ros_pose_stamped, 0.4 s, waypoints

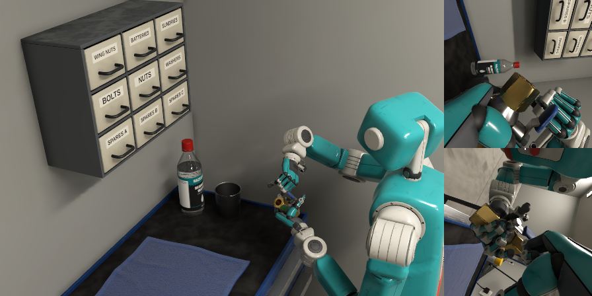R 345 -34 215, 49 56 -67, -72 69 5, 31, tips 7 -13 79, 14 28 42, 5 28 48, -7 25 39, -14 25 36. L 329 -48 209, 19 -65 73, -96 4 28, 34, tips -5 13 76, 13 -37 81, 3 -25 63, -5 -16 56, -12 -21 57. Camera -73 1053 945, 41 -79 -46, -89 -44 -4
right_pose: {position: {x: 0.3453, y: -0.0335, z: 0.2149}, orientation: {x: -0.350, y: 0.843, z: 0.180, w: 0.368}}
right_gripper: {position: 0.0313}
right_thumb: {thumb_x: 0.0073, thumb_y: -0.0130, thumb_z: 0.0789}
right_index: {index_x: 0.0138, index_y: 0.0282, index_z: 0.0419}
right_middle: {middle_x: 0.0050, middle_y: 0.0282, middle_z: 0.0475}
right_ring: {ring_x: -0.0068, ring_y: 0.0248, ring_z: 0.0387}
right_little: {little_x: -0.0143, little_y: 0.0252, little_z: 0.0355}
left_pose: {position: {x: 0.3288, y: -0.0484, z: 0.2088}, orientation: {x: 0.331, y: -0.153, z: 0.610, w: 0.703}}
left_gripper: {position: 0.0342}
left_thumb: {thumb_x: -0.0047, thumb_y: 0.0130, thumb_z: 0.0762}
left_index: {index_x: 0.0133, index_y: -0.0373, index_z: 0.0812}
left_middle: {middle_x: 0.0033, middle_y: -0.0249, middle_z: 0.0628}
left_ring: {ring_x: -0.0047, ring_y: -0.0157, ring_z: 0.0564}
left_little: {little_x: -0.0123, little_y: -0.0207, little_z: 0.0568}

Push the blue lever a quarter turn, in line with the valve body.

right_pose: {position: {x: 0.3272, y: -0.0184, z: 0.2094}, orientation: {x: -0.349, y: 0.843, z: 0.180, w: 0.368}}
right_gripper: {position: 0.0317}
right_thumb: {thumb_x: 0.0072, thumb_y: -0.0132, thumb_z: 0.0790}
right_index: {index_x: 0.0136, index_y: 0.0284, index_z: 0.0420}
right_middle: {middle_x: 0.0051, middle_y: 0.0288, middle_z: 0.0477}
right_ring: {ring_x: -0.0069, ring_y: 0.0243, ring_z: 0.0389}
right_little: {little_x: -0.0133, little_y: 0.0251, little_z: 0.0354}
left_pose: {position: {x: 0.3283, y: -0.0489, z: 0.2089}, orientation: {x: 0.332, y: -0.154, z: 0.610, w: 0.703}}
left_gripper: {position: 0.0190}
left_thumb: {thumb_x: -0.0083, thumb_y: 0.0114, thumb_z: 0.0755}
left_index: {index_x: 0.0133, index_y: -0.0343, index_z: 0.0803}
left_middle: {middle_x: 0.0033, middle_y: -0.0220, middle_z: 0.0561}
left_ring: {ring_x: -0.0033, ring_y: -0.0129, ring_z: 0.0491}
left_little: {little_x: -0.0098, little_y: -0.0176, little_z: 0.0517}
